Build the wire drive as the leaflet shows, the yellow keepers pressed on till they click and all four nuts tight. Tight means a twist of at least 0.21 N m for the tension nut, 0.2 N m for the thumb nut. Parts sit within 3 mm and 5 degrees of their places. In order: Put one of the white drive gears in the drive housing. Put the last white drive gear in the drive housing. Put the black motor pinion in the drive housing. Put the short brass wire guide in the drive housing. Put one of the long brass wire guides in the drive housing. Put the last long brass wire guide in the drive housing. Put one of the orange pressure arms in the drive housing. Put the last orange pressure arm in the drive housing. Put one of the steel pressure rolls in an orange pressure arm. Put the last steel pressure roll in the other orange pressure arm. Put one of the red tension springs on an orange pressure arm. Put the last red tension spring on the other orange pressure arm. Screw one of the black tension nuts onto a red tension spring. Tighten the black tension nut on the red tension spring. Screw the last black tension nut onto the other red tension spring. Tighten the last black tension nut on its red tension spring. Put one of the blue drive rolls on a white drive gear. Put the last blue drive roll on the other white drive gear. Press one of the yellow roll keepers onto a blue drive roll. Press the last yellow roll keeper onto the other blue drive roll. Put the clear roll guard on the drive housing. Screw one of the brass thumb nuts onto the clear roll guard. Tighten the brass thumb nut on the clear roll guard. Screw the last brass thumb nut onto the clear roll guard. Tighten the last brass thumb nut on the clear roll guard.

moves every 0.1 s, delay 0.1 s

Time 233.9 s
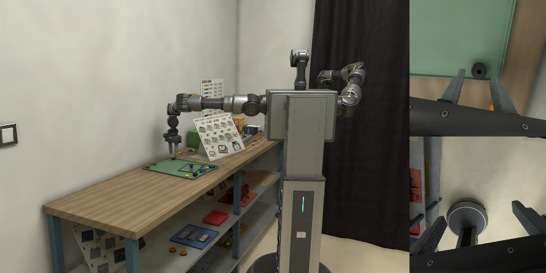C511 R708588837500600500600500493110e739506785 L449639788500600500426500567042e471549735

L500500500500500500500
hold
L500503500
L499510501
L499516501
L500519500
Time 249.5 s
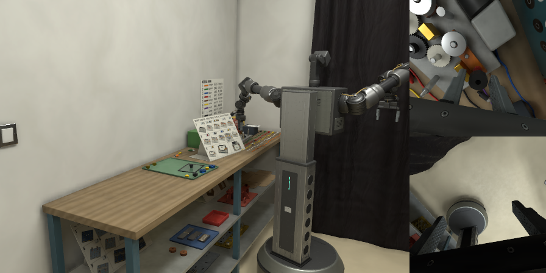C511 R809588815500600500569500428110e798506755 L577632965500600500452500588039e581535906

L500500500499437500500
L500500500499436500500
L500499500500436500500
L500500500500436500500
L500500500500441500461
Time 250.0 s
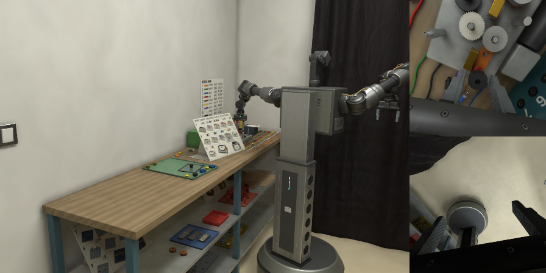C511 R809588815500600500569500428110e798506755 L577632965500600500400500499039e579540906

L500500500500461500500
L500499500500483500500
hold
L500499500500504500500
L500499500500525500500
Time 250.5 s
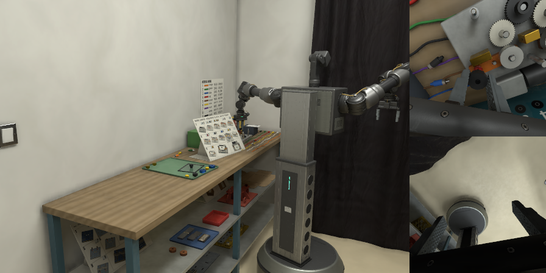C511 R809588815500600500569500428110e798506755 L577632965500600500411500455029e579541906

L500499500500547500500
L500500499500561500500
L500500499500564500500
L500500499500564500500
L500500499500563500500
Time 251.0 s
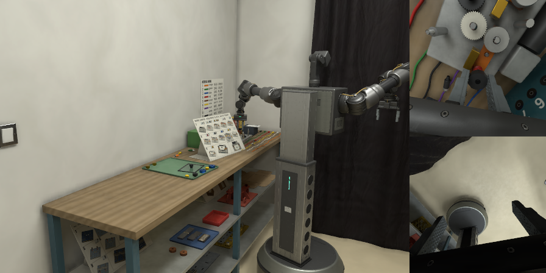C511 R809588815500600500569500428110e798506755 L577632965500600500407500537029e580537907

L500500499500563500500
L499500499500564500500
L499500499500564500500
L499500499500564500500
L499500499500564500500
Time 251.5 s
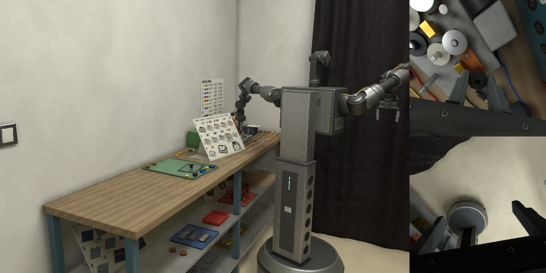C511 R809588815500600500569500428110e798506755 L577632965500600500490500599029e583532907

L499500499500564500500
L499500499500563500500
L498500499500563500500
L498500500501564500500
L498500500501564500500
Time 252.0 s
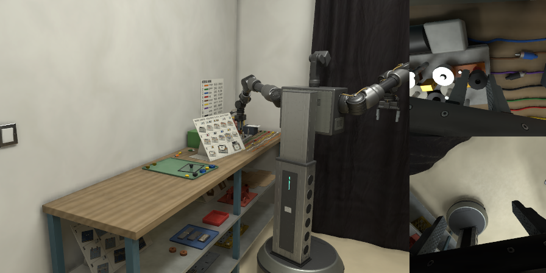C511 R809588815500600500569500428110e798506755 L577632965500600499583500555029e589527909

L498500500501564500500
L498500500500563500500
L498500500500564500500
L499500501500564500500
L499500501501564500500
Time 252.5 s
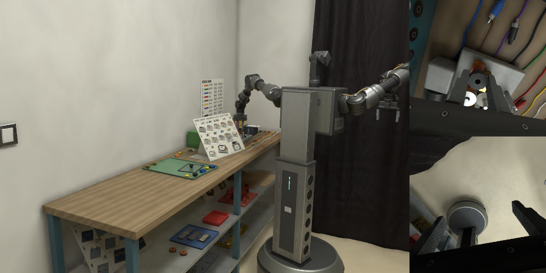C511 R809588815500600500569500428110e798506755 L577632965500600500587500451029e595525911

L499500501501564500500
L499500501500564500500
L499500501500560500500
L499500501500539500500
hold
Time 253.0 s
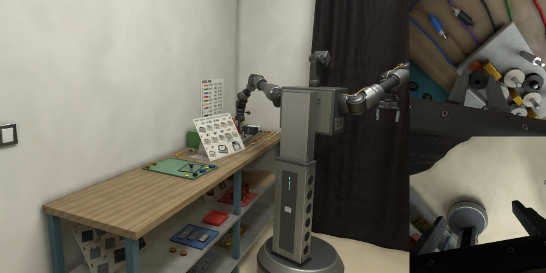C511 R809588815500600500569500428110e798506755 L577632965501600500501500400029e602526913

L499500500500503500500
hold
hold
L499500500500500500510
hold
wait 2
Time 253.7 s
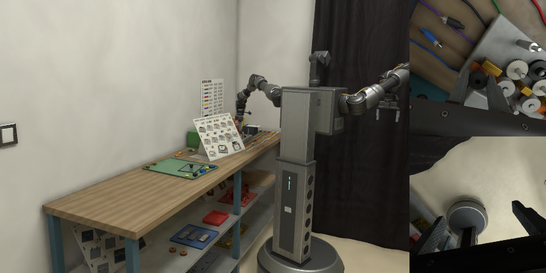C511 R809588815500600500569500428110e798506755 L577632965501600500494500400029e602526913

hold
L500500500500499500500
hold
hold
L500499500500487500500
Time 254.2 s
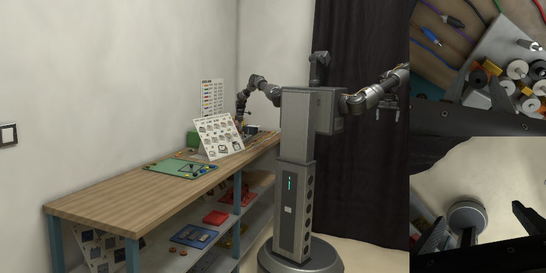C511 R809588815500600500569500428110e798506755 L577632965501600500495500400039e602526913

L500499500500464500500
L500500500500445500500e491496496
L500500500500437500500
L500500500500437501500
L500500499500436500500
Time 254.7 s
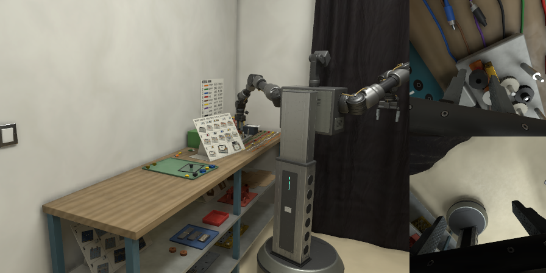C511 R809588815500600500569500428110e798506755 L577632965501600500563500422039e597525911

L500499499500436500500
L500500499500437500500
L500500500500437501500
L500500500499436500500
L501499500500436500500
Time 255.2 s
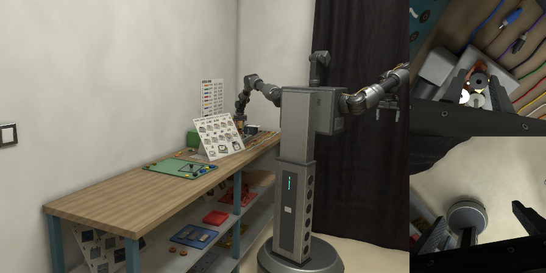C511 R809588815500600500569500428110e798506755 L577632965500600500598500520039e589526909

L501500499500436500500
L500500499500437500500
L500500500499437500500
L500500500499437500500
L500500500499437500500
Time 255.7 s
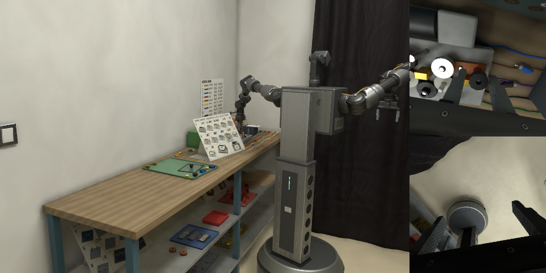C511 R809588815500600500569500428110e798506755 L577632965501600500527500596039e583531907

L501500500500436500500
L501499500500436500500
L500500499499437500500
L500500500499437500500
L500500500499437500500
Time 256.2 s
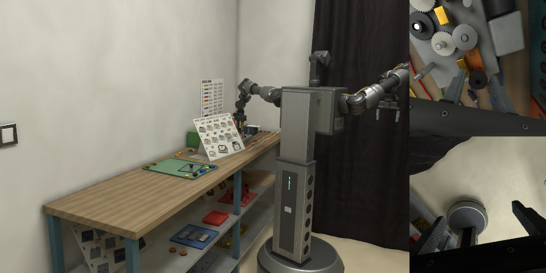C511 R809588815500600500569500428110e798506755 L577632965501600500427501568039e580537907

L501500501500437500500
L500500500500437500500
L500500500500436500500
L500499500500449500461
L500500500500472500500
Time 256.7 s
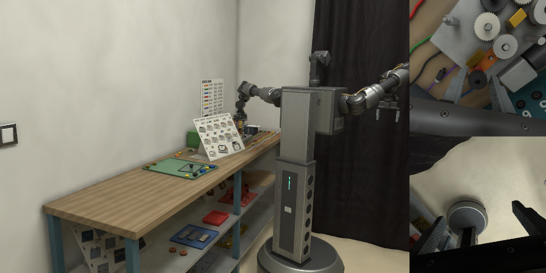C511 R809588815500600500569500428110e798506755 L577632965500600500405500468039e579541906

hold
hold
hold
hold
L500500500500513500500
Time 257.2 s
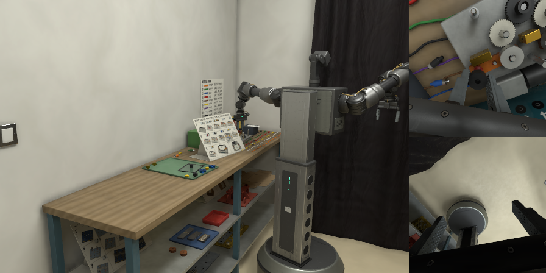C511 R809588815500600500569500428110e798506755 L577632965500600500411500454029e579541906

L500500500500536500500
L500500499500556500500
L500500499500563500500
L500500499500563500500
L500500499500563500500
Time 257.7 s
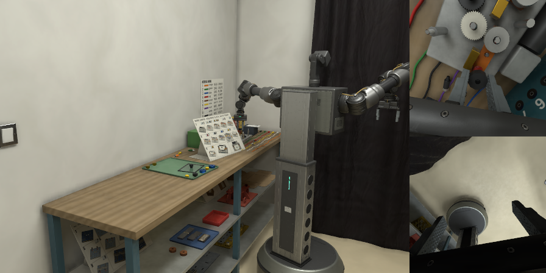C511 R809588815500600500569500428110e798506755 L577632965500600500407500537029e580538907

L500500499500564500500
L500500499500564500500
L499500499500564500500
L499500499500563500500
L499500499500564500500
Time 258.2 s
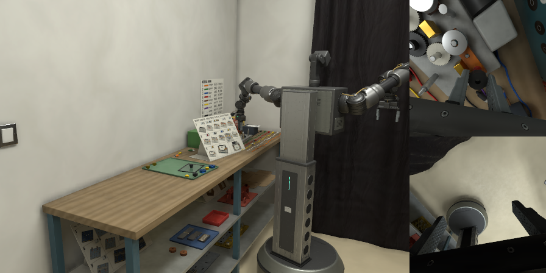C511 R809588815500600500569500428110e798506755 L577632965500600500489500599029e583533907

L499500499500564500500
L498500499501564500500
L498500499501563500500
L498500500501563500500
L498500500500564500500
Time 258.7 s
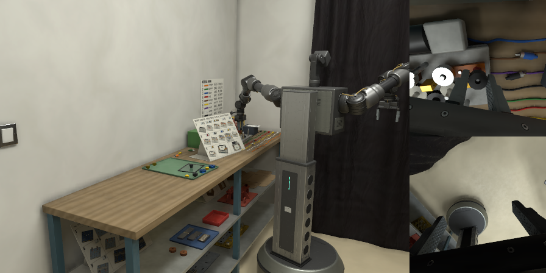C511 R809588815500600500569500428110e798506755 L577632965501600500583500555029e588528908

L498500500500564500500
L498500500501564500500
L498500501501563500500
L498500501501564500500
L499500501500564500500
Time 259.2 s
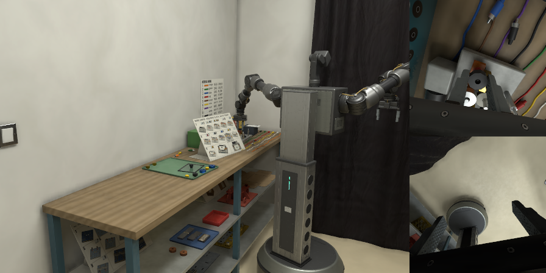C511 R809588815500600500569500428110e798506755 L577632965501600500587499451029e594525910

L499500501500564500500
L499500501500564500500
L499500501501563500500
L499500501501551500500
L499500501500528500500
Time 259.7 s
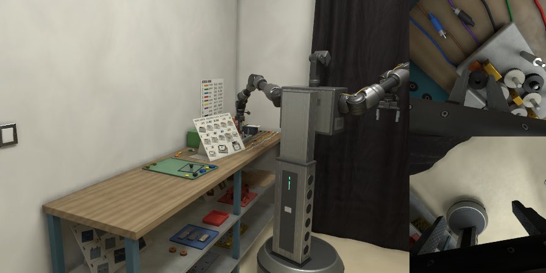C511 R809588815500600500569500428110e798506755 L577632965501600500502500400029e601526913

hold
hold
hold
L499500501500499501510
hold
hold
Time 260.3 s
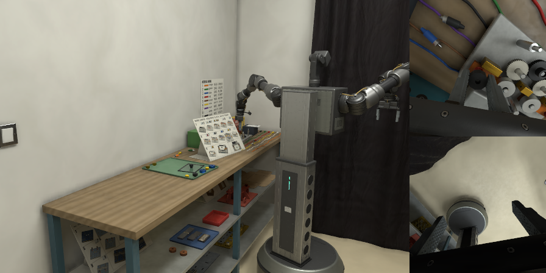C511 R809588815500600500569500428110e798506755 L577632965500600500494500400033e602526913

L500500500
hold
hold
L500499500501487500500
L500499500500465500500
L500500500500446500500
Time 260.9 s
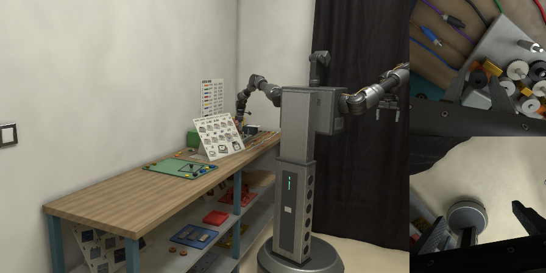C511 R809588815500600500569500428110e798506755 L577632965500600500506500400039e601525913

L500500500500439500500
L500500500500438500500e487498494
L500500499500438500500
L500500500500437500500
L500500499500437500500
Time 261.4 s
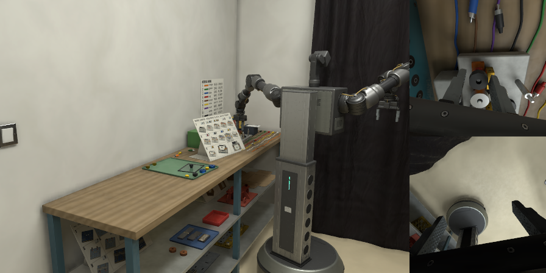C511 R809588815500600500569500428110e798506755 L577632965501600500589499455039e593525910

L499499500500438501500
L500499499500438501500
L500500500500438500500
L501500499500437500500
L500500499499438500500
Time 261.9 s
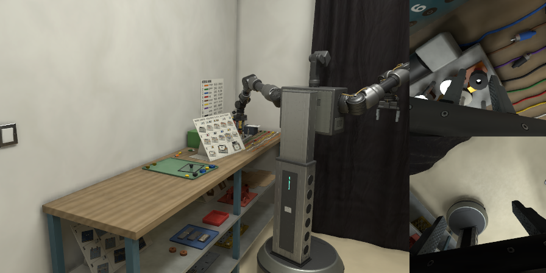C511 R809588815500600500569500428110e798506755 L577632965500600500582499557039e586528908

L501500500499438500500
L500500500500438500500
L500500500500438500500
L501500500500438500500
L500500500499437500500
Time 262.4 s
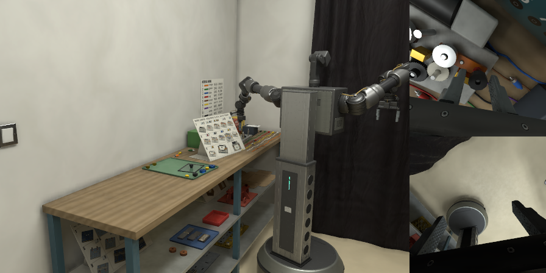C511 R809588815500600500569500428110e798506755 L577632965500600500489500599039e581534907

L500500500499438500500
L500500500500438500500
L501500500500438500500
L501499500500438500500
L500500500499451500461
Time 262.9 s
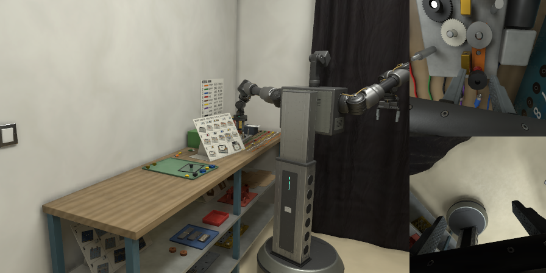C511 R809588815500600500569500428110e798506755 L577632965500600500408500538039e580539906

L500500500500473500500
hold
hold
hold
hold
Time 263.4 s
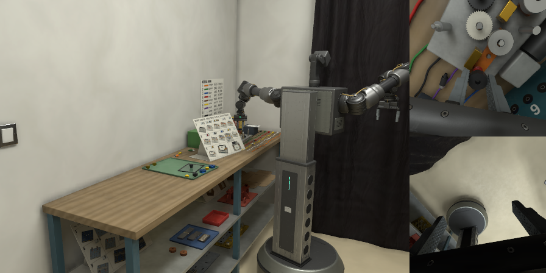C511 R809588815500600500569500428110e798506755 L577632965500600500400500505029e580540907

L500499500500512500500
L500499500500533500500
L500499500500551500500
L500499499500558500500
L500499499500559500500
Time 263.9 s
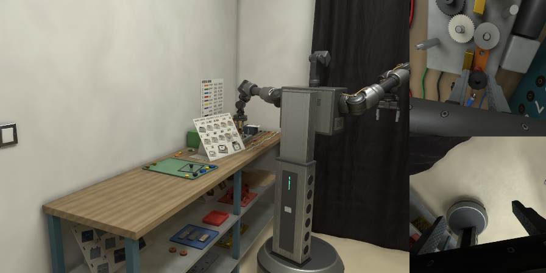C511 R809588815500600500569500428110e798506755 L577632965500600500419500559029e580538907

L500500499500558500500
L499500499500558500500
L499500499500558500500
L499500499500558500500
L499500499500558500500
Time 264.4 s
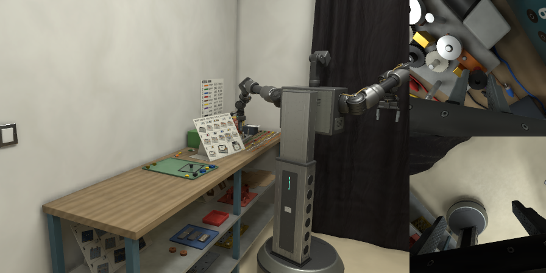C511 R809588815500600500569500428110e798506755 L577632965500600500506500600029e583533907

L499500500500558500500
L499500500500558500500
L499500500500558500500
L499500500501558500500e513488503
L499500500501558500500
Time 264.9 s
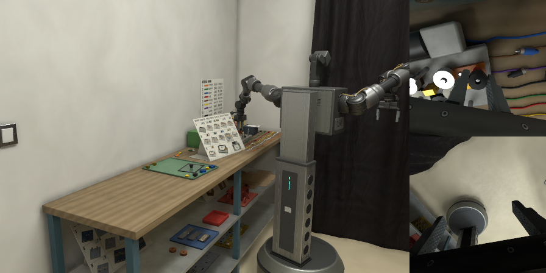C511 R809588815500600500569500428110e798506755 L577632965500600500587500549029e588528909

L498500500501558500500
L498500500500558500500
L499500501500558500500
L499500501500559500500
L499500501501559500500
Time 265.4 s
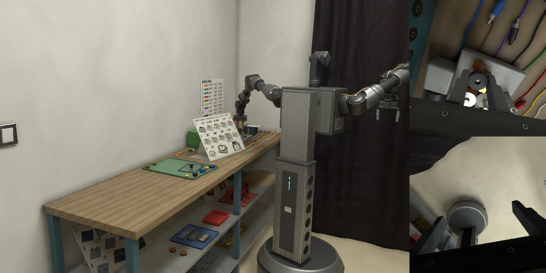C511 R809588815500600500569500428110e798506755 L577632965500600499589499454029e595525911

L499500500501547500500
L498500500500526500500
L499500501500509500500
L499500501
hold
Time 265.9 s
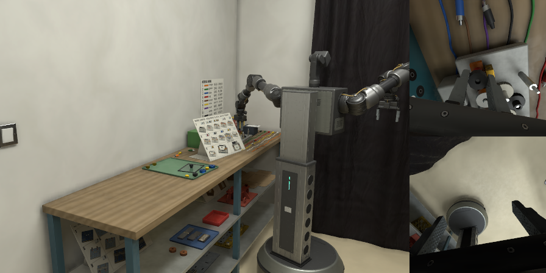C511 R809588815500600500569500428110e798506755 L577632965501600499562499422029e598525912

L499500501501501500511
hold
hold
hold
L500498500
L500488500
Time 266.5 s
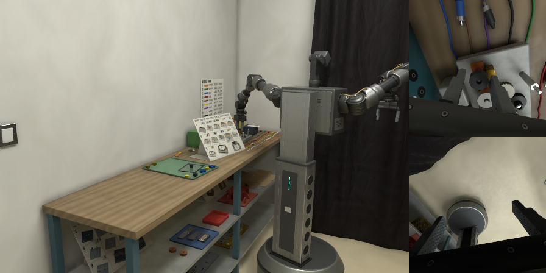C511 R809588815500600500569500428110e798506755 L577632965501600500561500421040e597525911

L502475499500499500500
L510459493500497500500
L518449486499495500503
L526445479500493500500
L530447474499492501500
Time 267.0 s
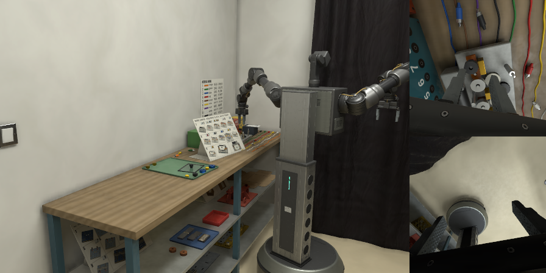C511 R809588815500600500569500428110e798506755 L583613961501600500566500425042e601507905

L531449470499491500500
L529449468499490500500
L525451466499490500500e498453460
L523451465499491500500e485460456
L519457467499492500500e479469458
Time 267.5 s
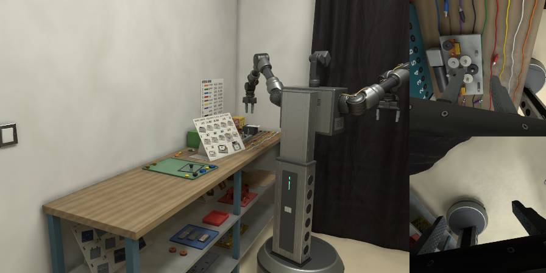C511 R809588815500600500569500428110e798506756 L596588946500600500577500436043e603482887

L514464472499493500500e482478465
L509475480499495500500e487487476
L506484488e492493485
L503493494499499500500
hold
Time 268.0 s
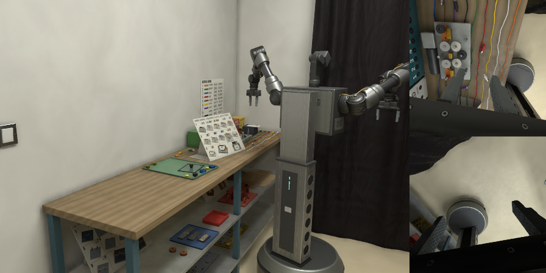C511 R809588815500600500569500428110e798506755 L600577936500600500582500442043e597476875

L500500500
hold
hold
B498500503
B492500511
B484500521
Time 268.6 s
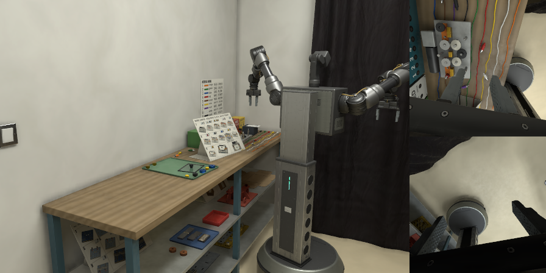C511 R808589817500600500571500429110e797506757 L597577935500600500583500444043e594476874

B475499531
R495497499 L495500497 B467499540
L495499497 B460499547
B454498556
R501500499 B448498566
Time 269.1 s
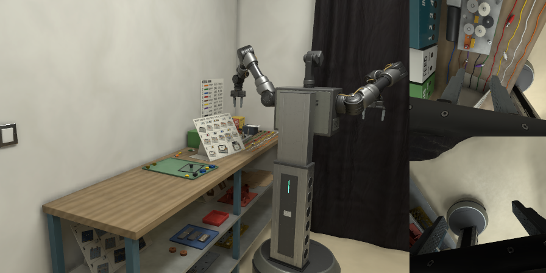C511 R784589829500600500582500443110e785506768 L556577907500600500591500459043e565476847

R499499499 L499499497 B446497571
L499500498 B443497576
B442497579
R500499499 B443497577
B445497577
